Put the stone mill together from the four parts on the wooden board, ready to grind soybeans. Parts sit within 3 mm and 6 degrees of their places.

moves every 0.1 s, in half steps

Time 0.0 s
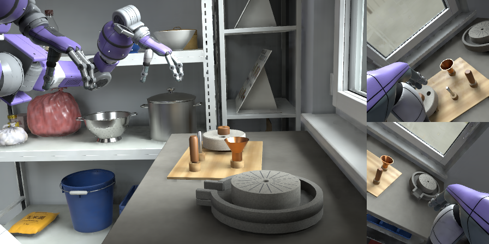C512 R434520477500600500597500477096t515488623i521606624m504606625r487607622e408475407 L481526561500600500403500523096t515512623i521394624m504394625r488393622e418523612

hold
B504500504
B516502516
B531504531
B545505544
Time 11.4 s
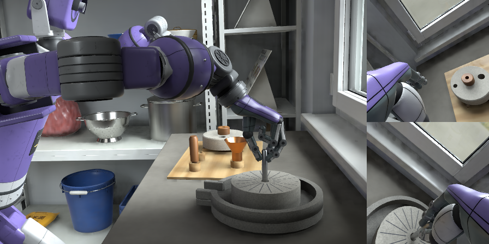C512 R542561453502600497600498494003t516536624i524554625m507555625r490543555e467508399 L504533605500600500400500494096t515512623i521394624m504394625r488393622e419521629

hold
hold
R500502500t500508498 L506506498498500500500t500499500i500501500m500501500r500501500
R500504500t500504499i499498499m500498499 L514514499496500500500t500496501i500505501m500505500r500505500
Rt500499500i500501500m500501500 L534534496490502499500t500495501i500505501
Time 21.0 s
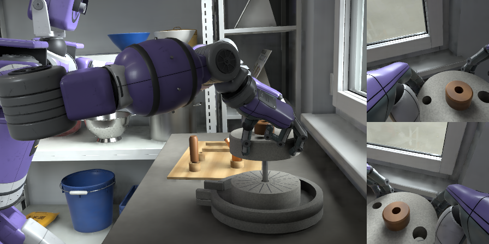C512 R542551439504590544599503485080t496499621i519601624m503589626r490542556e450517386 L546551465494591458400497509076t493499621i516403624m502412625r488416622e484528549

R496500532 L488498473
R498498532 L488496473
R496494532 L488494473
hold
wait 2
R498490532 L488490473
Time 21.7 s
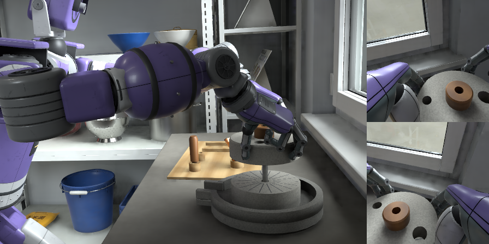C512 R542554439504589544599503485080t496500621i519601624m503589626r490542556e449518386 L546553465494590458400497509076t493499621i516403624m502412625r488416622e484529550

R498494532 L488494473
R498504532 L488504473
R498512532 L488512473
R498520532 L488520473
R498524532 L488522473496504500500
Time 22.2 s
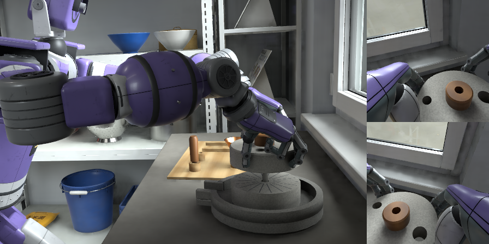C512 R542559440503590544599503486080t496500621i519601624m503589626r490542556e449519386 L546558465494590458400497509076t494499621i516403624m502412625r488416622e483532550

R498526532 L488526473
R498526530 L490526471494504500500
R500522532 L490524473
R500518532506490498500 L488518473
R498508532 L488506473
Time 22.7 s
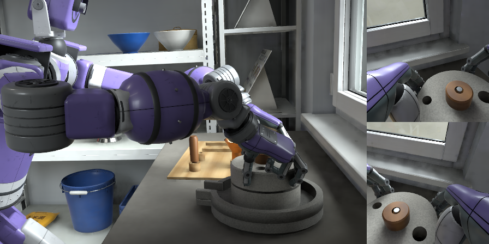C512 R543568440503589545599504486080t496500621i519601624m503589626r490542556e450522387 L546568465494590458400497508076t494499621i516403624m502412625r488416622e482538550

R498498532504492496500 L488496471
L490496471496504500500
hold
hold
R497496512t509512503i502491502m502493500 L495496490t519478503i502515502m502505500r500498500e502494502
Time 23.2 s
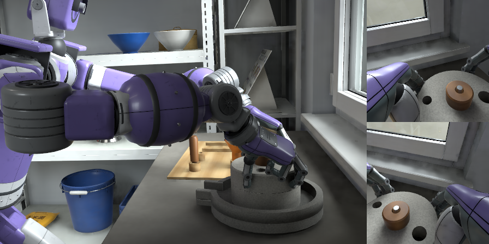C512 R543569439503590544599503487080t497500622i519601624m503589626r490542556e450522387 L546568465494590458400497508076t494499621i516403624m502412625r488415622e482538550

R499496492504494498500t499500500i499500500m500500501 L501494508498504500500t521490505i502508502m502498500r500493501
R498492476492494500500t499499500i500501500m499501500 L505490522510504499500t519503504i502499502m501490501r500487500
R496486466478496501500t498498500i499502500m499503500 L504484530520502497500t516509502i502494500m500485500r500487500
R496472468476498502500t502495500i501503500m500506499r500499502 L504470528524500498500t511511500i503492499r500491499
R497456478482500503500t510494502i502503501m502510500r500499505 L505454522520500499500
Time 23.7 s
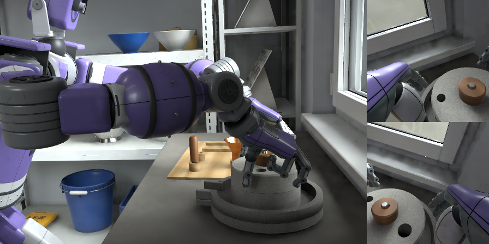C512 R542564432501594533599503490087t498496622i519604624m503593626r490542557e449520386 L547564472495595470401498510092t516507624i520400625m504400625r488400622e483533552

R499442486488500501500t513496502i504499501r500498506 L503440512512500499500t501502500
R500438492t512498502i503497501m502506500r500499506e508476502 L502438506506500498500t499499500
R502458496t508500501r500499505 L500458502
R500484500498500500500t505500500i501498500m501501499r500500504
R500500500t503500500i501499500 L502498500
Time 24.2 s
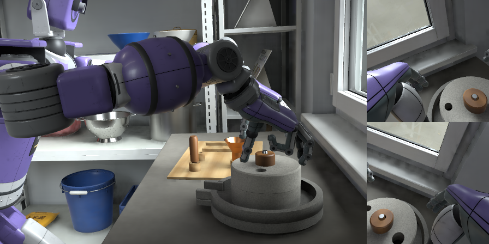C512 R542554431501596529599502490092t514493624i523601625m505600625r490540565e449516386 L547554474495596474400498510092t515506624i521399625m504400625r488399621e485526551

Rm501500500
hold
hold
R498492506500498500500t501506500i500493500m500494500 L498494506
R495482514t501511500i500488500m500488500 L495486514502500500500
R488472535498494500500t500512500i500488500m500488500 L492466534
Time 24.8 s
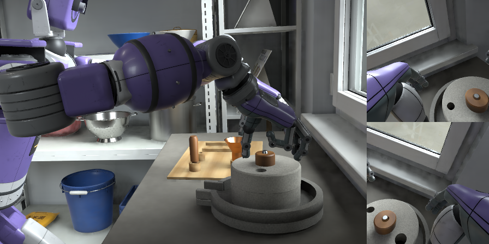C512 R541552433501596529600502491075t515501625i524591625m506592625r490540566e450516386 L547552476495597475400498510092t515506624i521399625m504400625r488399621e485525552

R478468557494492500500t500511500i500488500m500488500 L485448553504498500500e501472546
R469476578492488500500t500512500i500487500m500488500 L480436571506496500500
R462488596492484498500t500507500i500498500m500493500 L475432583506496500500
R460498602492484498500t500506500i500498500m500498500 L474442589506498500500
R459498606490484497500t500499500i500498500m500498500 L474450595508498500500
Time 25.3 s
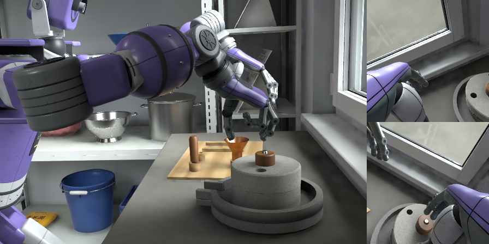C512 R532548455499598522600500503052t515514625i524581625m506580625r490540566e455515389 L541536496497598479400498507092t515507624i521399625m504400625r488399621e484518568

R459498604490484499500t500503500i500495500m500496500 L472470598508496500500e479488577
R459500604492482500500i500499500m500498500e550490537 L470484602508496500500e473494580
R459500604492482500500t500513498i500495499m500494498r500500498e553488543 L469494604508496500500e467502580
R460500602490484497500t500500499i500499500m500499500r500500501e557490552 L470498602508496500500e461502580
R459500604490484497500t500507499i500495500m500496499r500500499e558490562 L470500602508496500500e457502577
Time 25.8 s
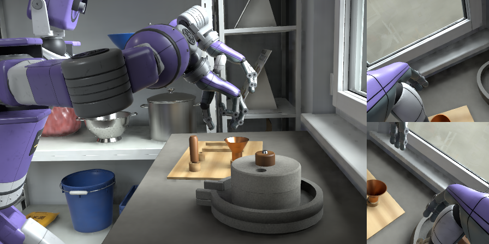C512 R522548480499599513599499517038t515521624i524575625m506575624r490540565e469513400 L534533521498599485400499503092t515507624i521399625m504400625r488399621e476517589

R457500606492482500500t500496501i500501501m500502501r500500501 L469500606508496500500e453502573
R457500604492484500500i500501500 L469500604508496502500e450502569
R457500606492484498500 L469502606508496502500e442500571
R459498604490484497500 L469498604508496500500
R462504598490484499500 L470500602508496500500
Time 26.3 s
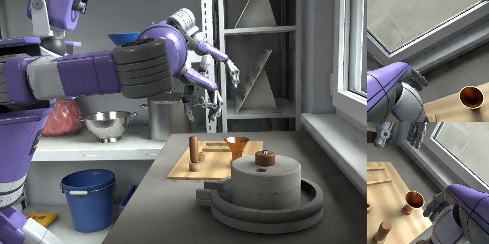C512 R510548510499600504594500533043t515518624i524576625m506576625r490540566e484509422 L525532552499600492400499498092t515507624i521399625m504400625r488399621e461518608

R467516584494486500500 L470500602508496500500
R474530566496490498500 L470500602508496500500
R482542539496494498500 L470498598506496498500
R491546519498496500500 L472498594506496500500
R498534508 L477498577506498500500
